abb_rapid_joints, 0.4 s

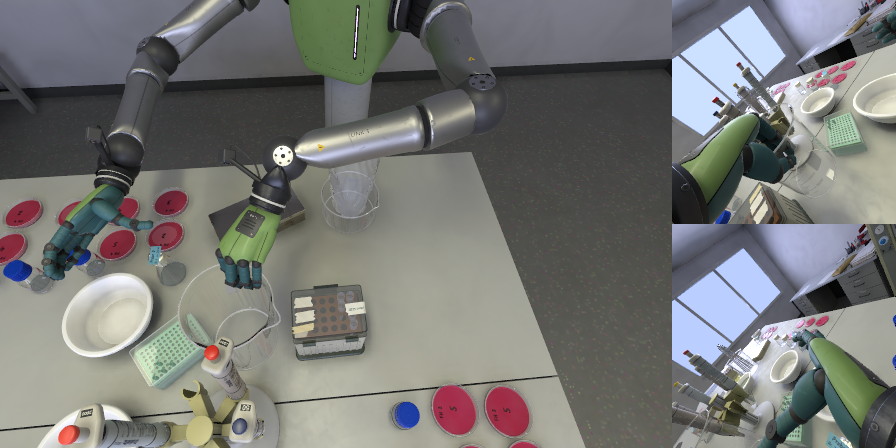R joints 65 30 -64 68 25 -15 125, 814 -110 228, 49 85 -18, 87 -50 1, 96, tips 15 -36 106, 21 130 107, 4 131 108, -13 131 104, -30 123 85. L joints 96 30 -99 83 41 -55 73, 746 118 212, 36 0 -93, -93 2 -36, 0, tips 20 -37 123, 21 -51 125, 4 -47 122, -13 -46 121, -27 -52 109. Camera 891 366 783, -47 -21 -86, -42 91 1
T_ROB_R: MoveAbsJ [65.4,30.2,-64.5,67.7,24.6,-14.5,125.1], vmax, fine, tool0;
T_ROB_R: g_MoveTo 96.0;
T_ROB_R: Set_thumb [15.5,-36.3,106.0];
T_ROB_R: Set_index [21.4,129.6,107.0];
T_ROB_R: Set_middle [3.8,130.6,108.1];
T_ROB_R: Set_ring [-12.7,131.0,104.3];
T_ROB_R: Set_little [-30.2,123.3,85.5];
T_ROB_L: MoveAbsJ [95.8,30.0,-99.5,83.1,41.2,-54.5,72.6], vmax, fine, tool0;
T_ROB_L: g_MoveTo 0.0;
T_ROB_L: Set_thumb [19.8,-37.3,123.4];
T_ROB_L: Set_index [21.0,-50.7,125.5];
T_ROB_L: Set_middle [4.4,-47.2,122.1];
T_ROB_L: Set_ring [-13.0,-45.8,121.0];
T_ROB_L: Set_little [-27.1,-52.0,109.3];

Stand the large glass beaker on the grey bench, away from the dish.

T_ROB_R: MoveAbsJ [65.4,30.3,-64.4,67.8,24.6,-14.6,125.2], vmax, fine, tool0;
T_ROB_R: Set_thumb [14.6,-36.4,106.6];
T_ROB_R: Set_index [21.3,129.6,106.9];
T_ROB_R: Set_middle [3.9,130.7,107.7];
T_ROB_R: Set_ring [-12.6,130.6,104.7];
T_ROB_R: Set_little [-30.8,124.6,83.1];
T_ROB_L: MoveAbsJ [99.7,32.4,-97.1,91.6,44.0,-59.4,71.1], vmax, fine, tool0;
T_ROB_L: Set_thumb [11.8,-64.3,110.4];
T_ROB_L: Set_index [18.9,-31.2,116.2];
T_ROB_L: Set_middle [4.7,-45.0,120.6];
T_ROB_L: Set_ring [-12.0,-42.7,119.3];
T_ROB_L: Set_little [-27.5,-49.5,108.1];
